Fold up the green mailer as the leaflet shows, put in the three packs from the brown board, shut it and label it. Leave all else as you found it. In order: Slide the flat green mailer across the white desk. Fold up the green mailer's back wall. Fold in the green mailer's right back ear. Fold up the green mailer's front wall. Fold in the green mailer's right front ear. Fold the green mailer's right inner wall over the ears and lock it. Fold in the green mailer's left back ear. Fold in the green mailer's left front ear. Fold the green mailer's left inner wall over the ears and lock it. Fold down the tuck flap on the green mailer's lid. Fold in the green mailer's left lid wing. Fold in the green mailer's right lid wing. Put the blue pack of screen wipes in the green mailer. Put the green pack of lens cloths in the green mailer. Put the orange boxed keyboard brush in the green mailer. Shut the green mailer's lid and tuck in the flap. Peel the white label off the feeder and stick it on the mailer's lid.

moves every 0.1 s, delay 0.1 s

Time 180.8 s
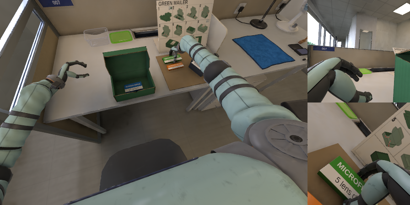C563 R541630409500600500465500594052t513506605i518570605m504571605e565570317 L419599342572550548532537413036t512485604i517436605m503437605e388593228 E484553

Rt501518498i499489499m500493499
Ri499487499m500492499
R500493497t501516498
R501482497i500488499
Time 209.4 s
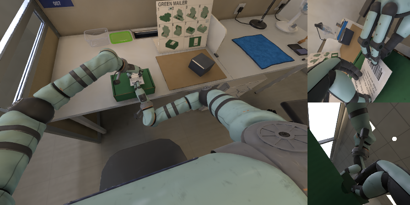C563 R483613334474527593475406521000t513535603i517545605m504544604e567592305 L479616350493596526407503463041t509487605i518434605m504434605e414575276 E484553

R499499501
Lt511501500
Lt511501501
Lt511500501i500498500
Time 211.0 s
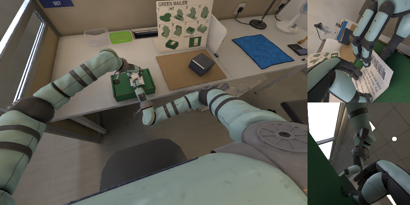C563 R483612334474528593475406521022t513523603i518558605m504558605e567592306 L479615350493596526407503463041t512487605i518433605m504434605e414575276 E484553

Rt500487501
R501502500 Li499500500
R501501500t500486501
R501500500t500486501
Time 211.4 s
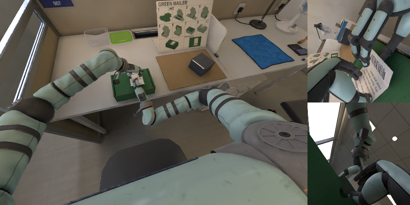C563 R483611334474528592475406521024t513522603i518559605m504558605e567592306 L479615350493596526407503464041t511487604i518433605m504434605e414575276 E484553

R501500500 Lt516502500
R501500500t499488501
R501499500 Lt516502500i500500501
R501499500 Lt517503500
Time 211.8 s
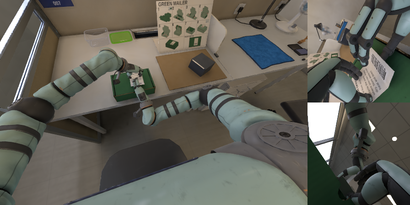C563 R483611334474528593475406521029t514517604i518559605m504558605e567591306 L479615350493596526407503464041t511488604i518433605m504434605e414575276 E484553

R501499500t499493500
R501498500t499495500
Rt499498500
Rt499500500
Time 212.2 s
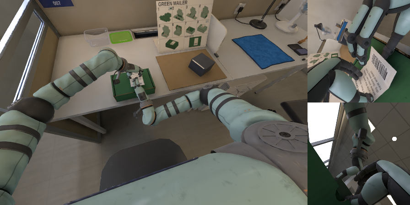C563 R483610334474528593475406521034t513512605i518559605m504558605e567591306 L479615350493596526407503464042t513488605i518434606m504434605e414575276 E484553

Rt499502500
Rt499503500 Li499499499
Rt499504500 Lt514501499
Rt500506500
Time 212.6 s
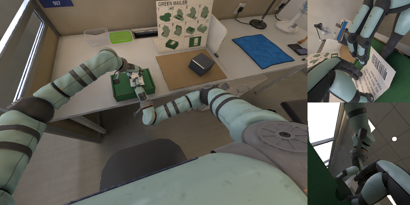C563 R483610334474528593475406521031t512515605i518559605m504558605e567591306 L479615350493596526407502464042t514488605i517433605m504434605e414575276 E484553

Rt501505500 Li500499500
R500498498t501504500
R502498494
R503498492e501500500 Lt513501500i501500500
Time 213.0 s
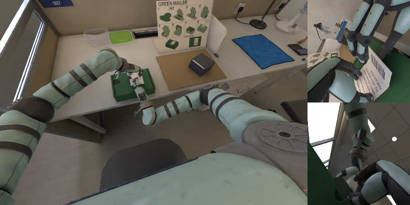C563 R483610333474528593475406521027t512519605i518559605m504558605e567591306 L479615350493596526407502464042t514488604i517433605m504434605e414575276 E484553

R502497492
R502497492
R503496491 Lt512501501i501500501
R503495490
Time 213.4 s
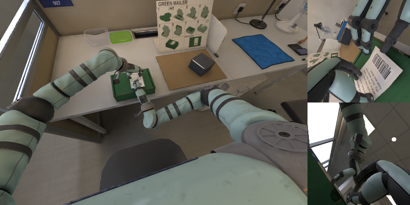C563 R485609329474528592475406521026t512520605i518559605m504558605e568591305 L479615350492596526407502463042t514488604i518433605m504434605e414575276 E484553

R503495490
R502496493
R501497497
Lt511501500i501500500
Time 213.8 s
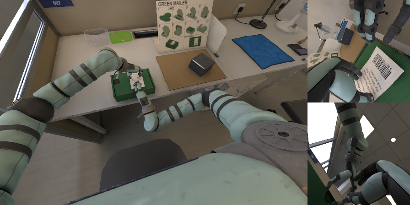C563 R486607326474528592475406521026t512520605i518559605m504558605e570592304 L479615350492596526407503463042t514488605i518433606m504434605e414575276 E484553

hold
hold
R499497503490501501500t500505500i500495500m500496501 L499509499492499497500t510501500
R498494507479503502500e503497502 L498507500485499495500
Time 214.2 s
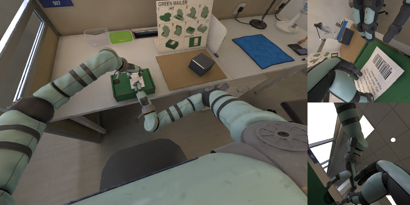C563 R486607326474529592475406523026t512520605i518559605m504558605e570592304 L479615350493597524407502463042t514488605i518433606m504434605e414574276 E484553

R498492509473504503500t500502500i500499500m499500500e503496502 L499505500485500494500t509501500
R497492511473504503500t501506499i500497499m500498499e503497502 L499504499488500495500
R495496517482502502500t500501500i500499500m500499500e500494505
R493501525491501501500m500498500e497489509 L500504497498499499500t505501500i500501499
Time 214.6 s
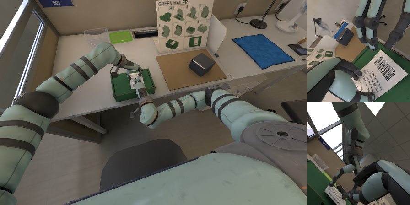C563 R484606331477562575480422559016t513526604i518554605m504555605e571590305 L479615349500600504407501462042t518489605i518433606m504434605e419571279 E484553

R492505527e494488510 Lt503501500
R492509524e493490508 Lt502500501
R494511518 Lt501500501
R497511511 Lt500500501i500499501
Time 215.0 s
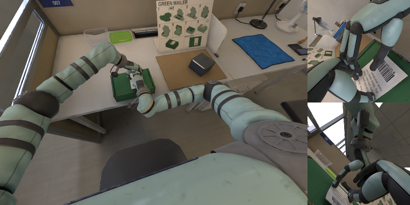C563 R481609341477564573481423561016t513525605i518554605m503554605e569587308 L479616349499600504408501462042t517489605i518434605m504434605e419571279 E484553

R499511504 Lt499500500
R500510499 L498504500t499500500
R502506493 L497504504t498500500
R503502487 L496504508i499500500
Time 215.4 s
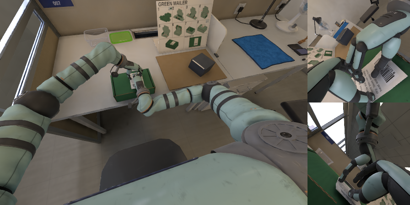C563 R481614343477564573481423561014t513527604i518554605m503554605e568588308 L479616350499600504408501462042t518489605i518433606m504434605e419571279 E484553

R504501485 L495504511t495499500
R505501485t500497500e503505496 L495504512t493499500
R505500485t500496501 L495504512t492499500
R504500487 L495504511t491499500i500501500
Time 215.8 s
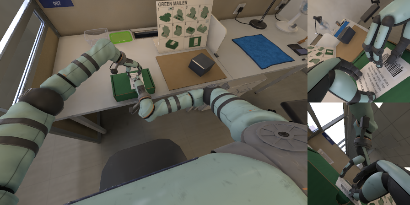C563 R483614336477564573481423561014t513527604i518554605m503554605e569590306 L477615355499600503408501462043t518489605i518433606m504434605e422570281 E484553

R502500492t500496501 L496504507t491498499
Rt499495501 Lt491498499
Lt491498499
Li499500499
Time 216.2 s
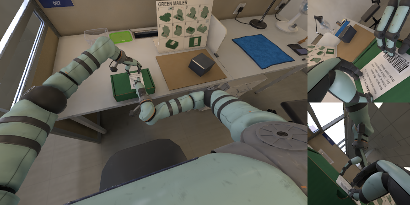C563 R484614333477564573481423561014t513527604i518554605m503554605e570592304 L476615357500600503408501462042t512488604i518434605m504434605e425569283 E484553

R500498501t500491501i500502500m500503500 L498502500t495502500i499497499m500497500
R505489502500497500500t500484500i500508500m500508500 L497491500t495509500i499490500m500491501
R512478504500494500500t500477499i500513500m500513500e520476513 L495478497t495511499m500491500
R524472508499491499500t500480499i500517500m500516500e534461516 L483470486t502508500i500494500
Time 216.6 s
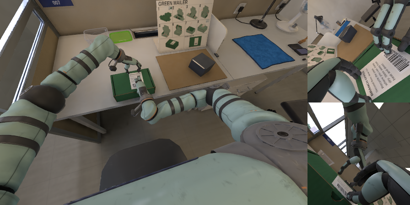C563 R486609334474564572478423560035t513514605i518561605m503561605e575587306 L476611356499600503408501462055t507494604i517426605m504427606e423567281 E484553

R537471511499490499500t500488500i500515500m500515500e548449512 L468471474t505503500
R545473514499489499500t500496500e556440504 L457474467i501500500
R549476518498489499500e558435493 L452476465
R547480518498490499500e550439485 L453480466
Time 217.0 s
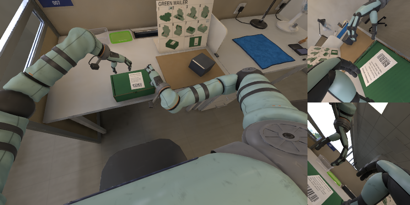C563 R504598340463566565467425558060t513503604i518575605m503575605e598562308 L459600344500600505408501461060t512497604i518424605m504424605e401565272 E484553

R542483515498492499500e540448480 L458482470t501500500
R531487511498494499500 L469486477
R520491507499496500500 L480491485
R510495504500498500500 L489495492
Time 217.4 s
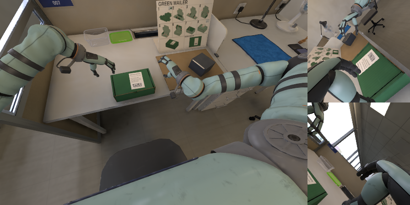C563 R518593346458568560461427556060t513503604i518576605m503576605e612546300 L445594334500600505408502462060t513497604i518424605m504424605e389562262 E484553

R503498501
hold
hold
hold
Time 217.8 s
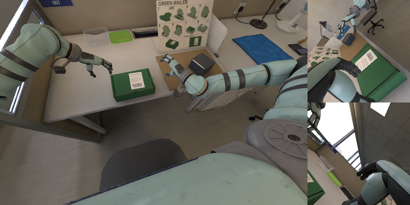C563 R519593346458568560461427556060t513503604i518576605m503576605e612545299 L444594333500600504408501462060t513497604i518424605m504424605e389562261 E484553

hold
hold
R500499498
hold
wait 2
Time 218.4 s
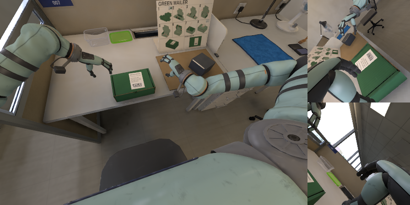C563 R519593346458568560461427556060t513503604i518576605m503576605e612545299 L444594333500600504408501462060t513497604i518424605m504424605e389562261 E484553

hold
hold
hold
hold
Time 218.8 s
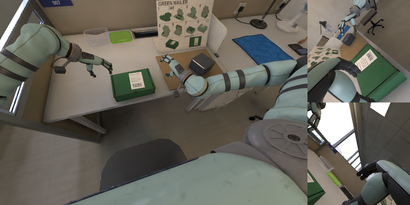C563 R519593346458568560461427556060t513503604i518576605m503576605e612545299 L444594333500600504408501462060t513497604i518424605m504424605e389562261 E484553

hold
hold
hold
hold
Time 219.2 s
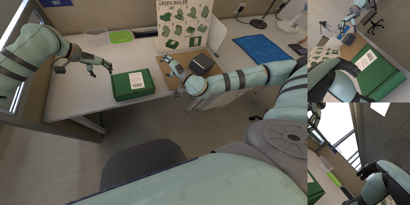C563 R519593346458568560461427556060t513503604i518576605m503576605e612545299 L444594333500600504408501462060t513497604i518424605m504424605e389562261 E484553

done
